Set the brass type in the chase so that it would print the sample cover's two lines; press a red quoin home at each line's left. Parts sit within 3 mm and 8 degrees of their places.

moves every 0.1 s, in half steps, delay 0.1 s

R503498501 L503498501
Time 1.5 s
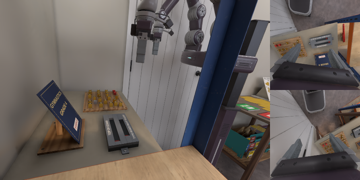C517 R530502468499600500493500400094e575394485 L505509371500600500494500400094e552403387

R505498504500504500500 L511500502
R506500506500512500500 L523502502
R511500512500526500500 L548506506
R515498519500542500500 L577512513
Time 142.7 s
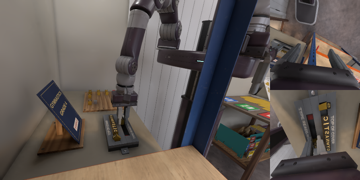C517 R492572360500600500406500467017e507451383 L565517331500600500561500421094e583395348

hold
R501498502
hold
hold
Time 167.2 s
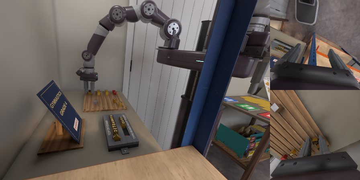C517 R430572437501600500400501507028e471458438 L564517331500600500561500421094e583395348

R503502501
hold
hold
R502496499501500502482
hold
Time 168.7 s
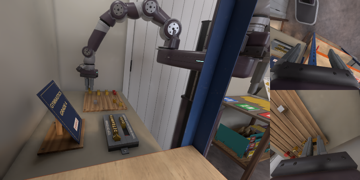C517 R431565436500600501400500507017e472452437 L564517332500600500561500421094e583395348

R551488439501492497500
R567494416501488497500
R578498404501486494500
R581498399501486494500
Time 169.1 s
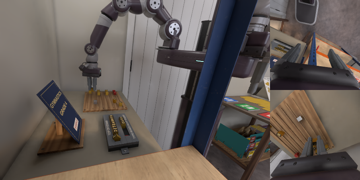C517 R442562421501600502400501500017e477445424 L564517331500600500561500421094e583395348

R582498396499486496500
R580498397498486494500
R583498398498486494500
R583498398498486494500
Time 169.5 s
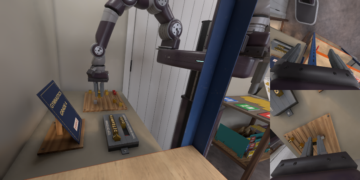C517 R457562400504600503401505490017e483443412 L565517331500600500561500421094e583395348

R582500396498486494500
R582500396498486494500
R580498397498486494500
R580498397498486494500
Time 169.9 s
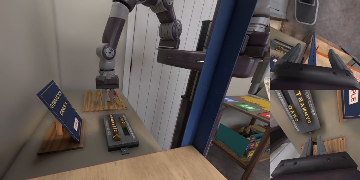C517 R477562375508600504403509478017e497443392 L565517331500600500561500421094e583395348

R576500402498486494500
R567502414498488497500
R552506434498492497500
R534510458498494497500
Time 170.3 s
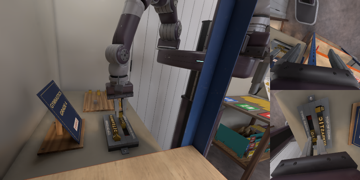C517 R491562356510599505405511469017e506446383 L565517331500600500561500421094e583395348

R517510479
R506508494
hold
hold
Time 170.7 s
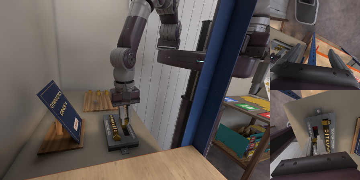C517 R496565350511599505406512467017e509449379 L565517331500600500561500421094e583395348

hold
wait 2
R499500503
hold
hold
